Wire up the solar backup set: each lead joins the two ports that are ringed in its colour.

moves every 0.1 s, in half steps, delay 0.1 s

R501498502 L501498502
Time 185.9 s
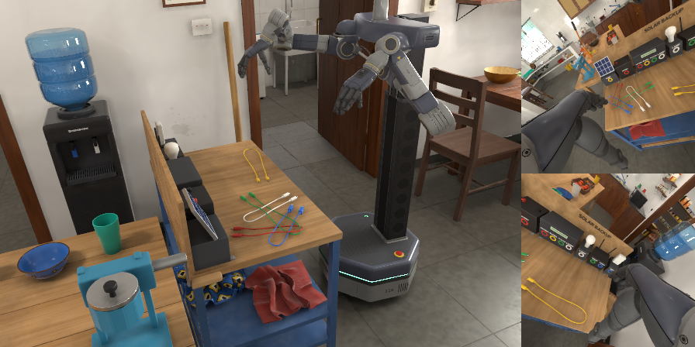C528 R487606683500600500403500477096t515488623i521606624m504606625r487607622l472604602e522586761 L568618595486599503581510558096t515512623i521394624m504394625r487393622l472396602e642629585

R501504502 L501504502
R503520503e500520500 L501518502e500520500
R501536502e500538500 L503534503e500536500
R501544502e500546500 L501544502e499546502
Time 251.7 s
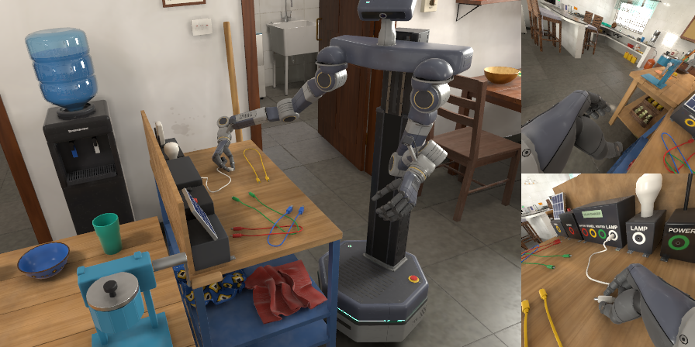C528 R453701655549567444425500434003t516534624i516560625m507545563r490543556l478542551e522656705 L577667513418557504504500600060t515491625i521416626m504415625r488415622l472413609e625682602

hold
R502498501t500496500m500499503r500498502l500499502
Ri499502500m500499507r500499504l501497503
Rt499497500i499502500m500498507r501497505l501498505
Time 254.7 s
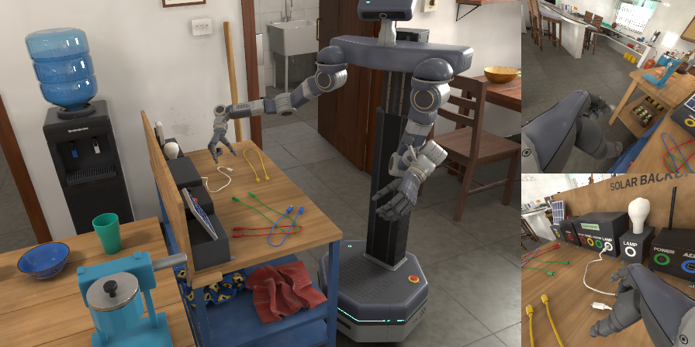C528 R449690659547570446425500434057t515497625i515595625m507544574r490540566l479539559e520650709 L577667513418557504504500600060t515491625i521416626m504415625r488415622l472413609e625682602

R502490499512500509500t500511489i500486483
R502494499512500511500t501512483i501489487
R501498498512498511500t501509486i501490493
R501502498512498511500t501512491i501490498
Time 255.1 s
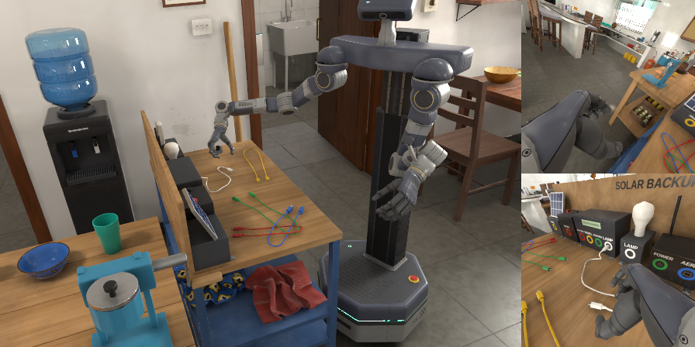C528 R448689659541578453425500434034t516511615i516577609m507544574r490540566l479539559e522650711 L577667513418557504504500600060t515491625i521416626m504415625r488415622l472413609e625682602

R502506499510498511500t501511497i501494500
R502512499510498509500t501511499i501495500
R502516499510500509500t500499500i500499500
R502518499508500508500t500500499i501496498m500500498r500500498l500500498e507502504
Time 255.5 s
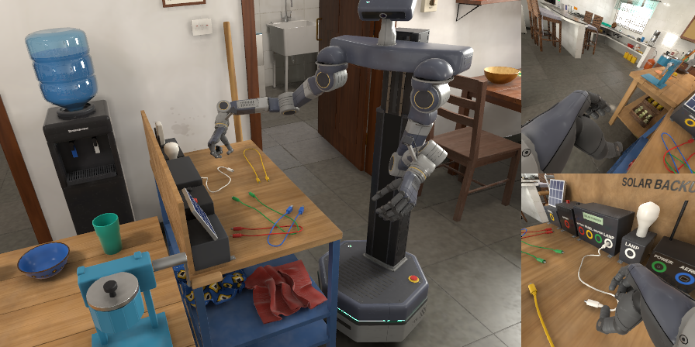C528 R448691659536585461426500432016t517525606i517568608m507544574r490540566l479539559e523650712 L577667513418557504504500600060t515491625i521416626m504415625r488415622l472413609e625682602

R505518497507498506500t500499500i500499500m499500500r500500501l500500501
R505518495507498506500t500503500r500500501l500500501
R506516493507500506500m500500501
R508514494t500503499i500496499m500500499r500500499l500500499
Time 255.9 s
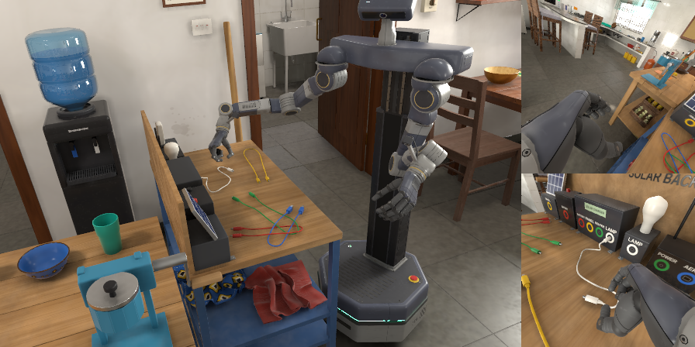C528 R448695659532588466427500432015t517525606i518566608m506543574r490540566l478539560e525651712 L577667513418557504504500600060t515491625i521416626m504415625r488415622l472413609e625682602

R510512494501500502500t501502500i500499500m501500500r500499500l501500500
R508508494501500502500t501503499i501497499r500500499l501500499
R505504495t501500501i500502501m500500501r500500501l501500500
R505502497
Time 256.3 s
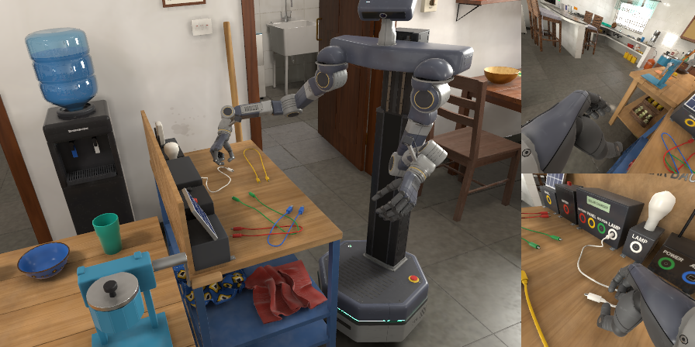C528 R449699658530590468427500432011t517528606i518565607m507543574r490540566l479539559e526653712 L577667513418557504504500600060t515491625i521416626m504415625r488415622l472413609e625682602

hold
hold
hold
R511506490500496500500
R517514482500494500500
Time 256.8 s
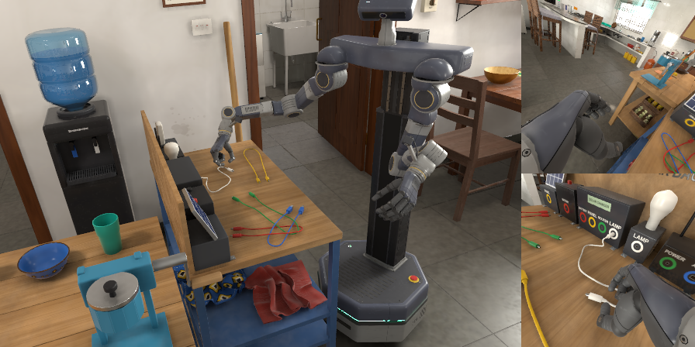C528 R450699657530590468427500432012t518528607i518566608m506543574r490540566l479539559e527653712 L577667513418557504504500600060t515491625i521416626m504415625r488415622l472413609e625682602

R518516480500494500500
R517516484
R511516490500498500500
R504514499
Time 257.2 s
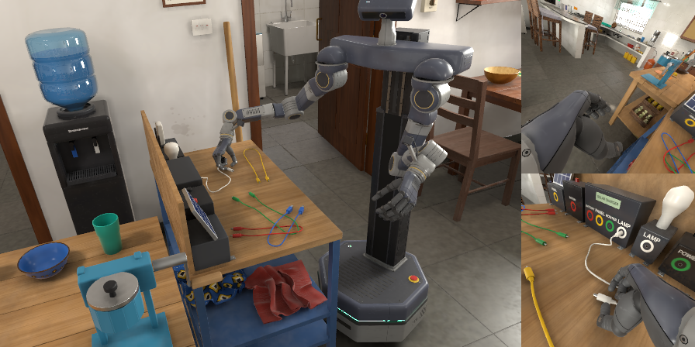C528 R453703654531590469429500429012t518528607i518566608m506543574r490540566l479539559e528656710 L577667513418557504504500600060t515491625i521416626m504415625r488415622l472413609e625682602

R502512501
R502508501
hold
R502502501t499500500
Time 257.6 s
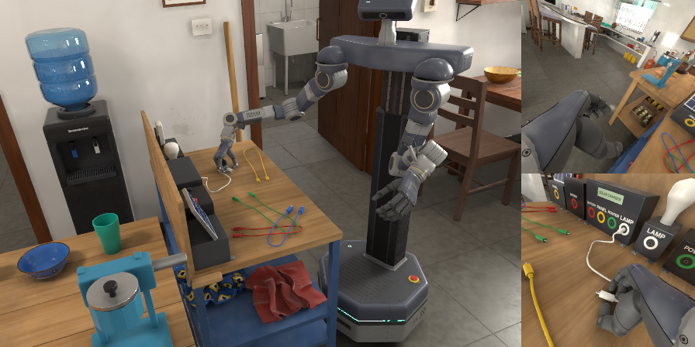C528 R453705653531590469430500429012t518527607i518566608m506543574r490540566l479539559e528657710 L577667513418557504504500600060t515491625i521416626m504415625r488415622l472413609e625682602

Ri499500500
hold
Rt499505500i500496500
R500502500i501495500
R499500498t500505500
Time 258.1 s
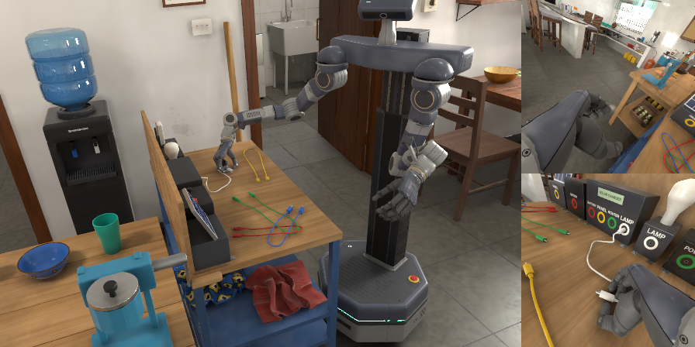C528 R453705653531590469430500429011t518528606i517566608m506543574r490540566l479539559e528657709 L577667513418557504504500600060t515491625i521416626m504415625r488415622l472413609e625682602

Ri501495500
Ri500495500
Ri500495500
Rt499502500i500495500
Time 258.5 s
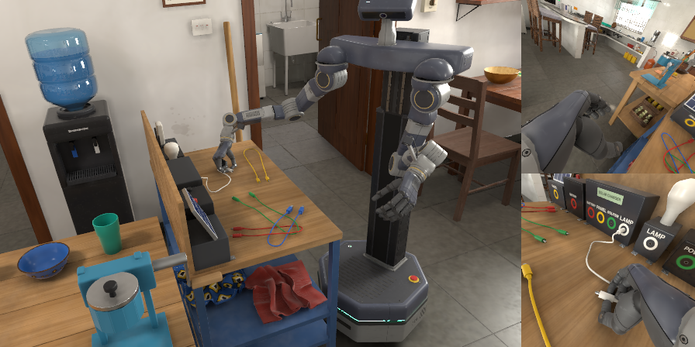C528 R453705653531590469430500429004t518533606i518560608m506543574r490540566l479539559e527657709 L577667513418557504504500600060t515491625i521416626m504415625r488415622l472413609e625682602

Rt500503500i500499500
R504498501t500504498i501495497r500500499e498494506
R504486501500502500500t502512493i503487492m500500497r500500497l500500498
R502470501500506500500t502519488i504481487
